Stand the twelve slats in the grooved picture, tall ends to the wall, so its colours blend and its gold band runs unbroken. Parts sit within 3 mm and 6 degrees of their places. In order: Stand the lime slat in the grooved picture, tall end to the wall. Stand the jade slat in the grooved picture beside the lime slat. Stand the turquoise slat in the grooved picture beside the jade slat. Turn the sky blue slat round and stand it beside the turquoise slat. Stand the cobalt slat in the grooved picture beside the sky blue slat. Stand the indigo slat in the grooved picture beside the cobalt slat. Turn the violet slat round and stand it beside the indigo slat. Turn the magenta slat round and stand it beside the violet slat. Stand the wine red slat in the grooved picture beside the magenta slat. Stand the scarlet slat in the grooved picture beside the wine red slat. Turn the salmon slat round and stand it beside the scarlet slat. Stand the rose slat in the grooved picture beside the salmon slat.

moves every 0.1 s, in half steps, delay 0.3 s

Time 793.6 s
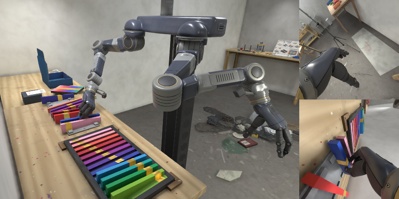C523 R410623471443568454563500422003t515535625i516561625m506544574r490540566l478539560e414549582 L595597386494600501440496580096t515512623i521394624m504394625r487393622l472396602e512555391

R502492501t501511496m500500497r500500497l501500497
R502480501m500500497r500500497l501501497
R502458501i501490497m500500497
R501430503t501510497m500500497r500500497l500500498
R504426497m500500497r500501497l500500498
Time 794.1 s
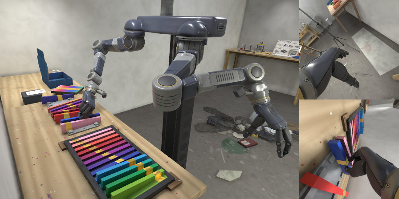C523 R410621471443568454563500422001t515536624i516560625m506544570r490540562l479539556e414548582 L595597386494600501440496580096t515512623i521394624m504394625r487393622l472396602e512555391

R512446486
R523468464m500500497r500501498l500501498
R539486437500500500500
R553498413m500500497r500501498e456538401
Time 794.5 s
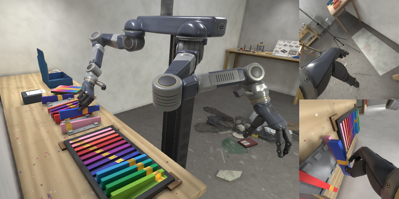C523 R410608470443569454563500422001t515536624i516560625m506544567r490540559l479539553e412536581 L595597386494600501440496580096t515512623i521394624m504394625r487393622l472396602e512555391

R566500397
R573498391m500501498r500501499l500501499
R577498393
R578498394
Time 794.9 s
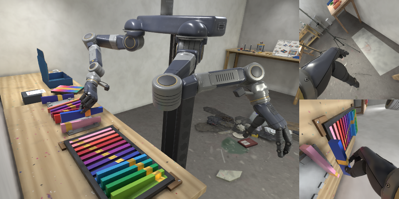C523 R421606451444569454563500422001t515536624i516560625m506544564r490541557l479540552e402541559 L595597386494600501440496580096t515512623i521394624m504394625r487393622l472396602e512555391

R581498398r499501499e513530359
R584498401
R586498402
R587498403e553516377
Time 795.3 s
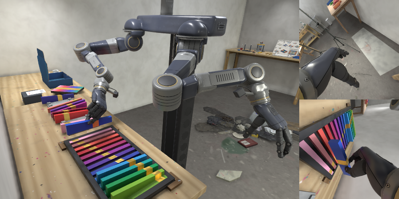C523 R438606427443569455563500422002t515536624i516560625m506545563r490542556l478541551e402550528 L595597386494600501440496580096t515512623i521394624m504394625r487393622l472396602e512555391

R591498405e562504381
R585502413
R576510424498498499500
R558526444
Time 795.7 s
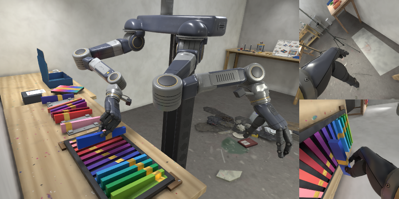C523 R455606408443569455563501422002t515536624i516560625m506545563r490542556l478541551e410554506 L595597386494600501440496580096t515512623i521394624m504394625r487393622l472396602e512555391

R532548467
R512550486e526524489
R501532498
R499514502
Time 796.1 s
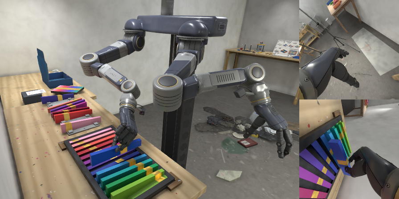C523 R471611392444569455563500422002t515536624i516560625m506545563r490542556l478541551e425557488 L595597386494600501440496580096t515512623i521394624m504394625r487393622l472396602e512555391

R499506502
R501502503
hold
hold
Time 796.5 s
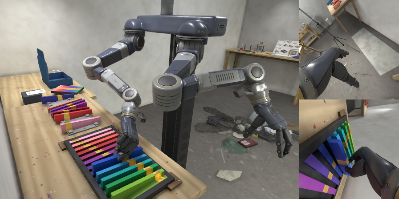C523 R472618391444569454563500422002t515536624i516560625m506545563r490542556l478541551e428561486 L595597386494600501440496580096t515512623i521394624m504394625r487393622l472396602e512555391

R498500504
hold
hold
hold
hold
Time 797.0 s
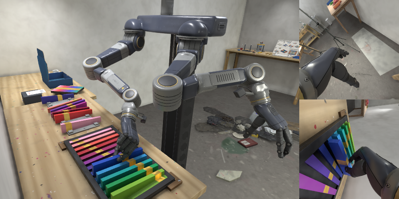C523 R472618391444569454563500423002t515536624i516560625m506545563r490542556l478541551e428561487 L595597386494600501440496580096t515512623i521394624m504394625r487393622l472396602e512555391

hold
R501496503
R500496504
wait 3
R500500504498498499500i501489496r500501500
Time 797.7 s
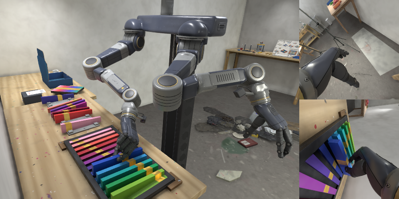C523 R471618391444569454563500423002t515536624i516560625m506545563r490542556l478541551e428561487 L595597386494600501440496580096t515512623i521394624m504394625r487393622l472396602e512555391

R499500506495494497500
R499500506493494496500
R498502504
R501504503
R501508503
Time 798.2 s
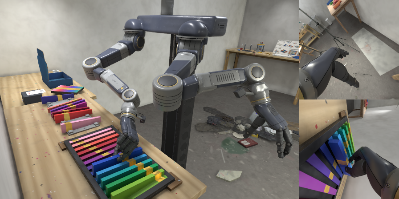C523 R471618392446569452565498424002t515536624i516560625m506545563r490543556l478541551e427562488 L595597386494600501440496580096t515512623i521394624m504394625r487393622l472396602e512555391

R501510503
R498510504
R498508504
R501504503
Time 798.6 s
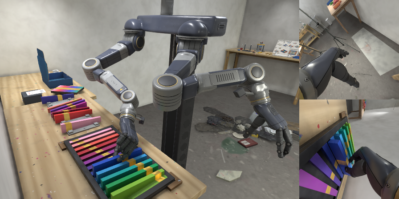C523 R471620392447568450566496425002t515536624i516560625m506545563r490543556l478541551e427564490 L595597386494600501440496580096t515512623i521394624m504394625r487393622l472396602e512555391

R501500503
R501498503
hold
Rt501508498i501492498
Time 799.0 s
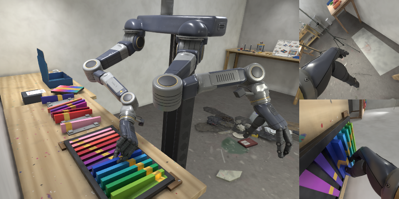C523 R471622392447568450566496425002t515536624i516560625m506545563r490543556l478541551e427565490 L595597386494600501440496580096t515512623i521394624m504394625r487393622l472396602e512555391

R500498504t500503499i500497499
Rt500499500i500501500
R498498504t500498500i500502500
R498496504t500498500i500502500
R500486504
